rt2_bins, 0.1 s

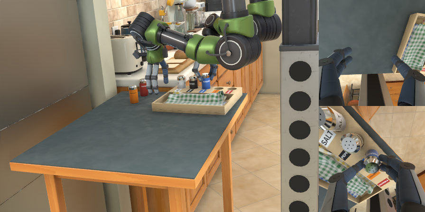R 306 -362 86, -1 -1 -100, -67 -74 1, 30, tips 0 -24 145, 12 23 146, -12 22 146. L 360 49 162, 0 -8 -100, -6 -99 8, 92, tips 0 55 146, 12 -53 147, -12 -54 147. Base. Camera -188 1393 525, 37 -88 -29, -93 -36 -9

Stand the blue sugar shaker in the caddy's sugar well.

0 128 128 126 128 128 128 225 128 128 128 128 128 128 128 128 128 128 128 128 128 128 128 69 128 128 128 128 128 128 128 128 128 128 128 128
